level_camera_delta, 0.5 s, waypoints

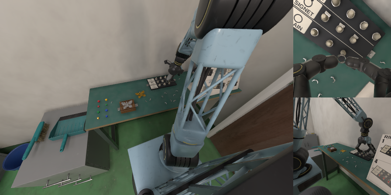R 205 556 672, -11 98 18, 64 -7 77, 13, tips 0 -20 158, 30 111 167, 0 16 160, -30 111 168. Camera 624, 0 77 64, 100 0 0

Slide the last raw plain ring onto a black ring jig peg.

R514500502500499499487t500501499i500500500m500497498r500505495
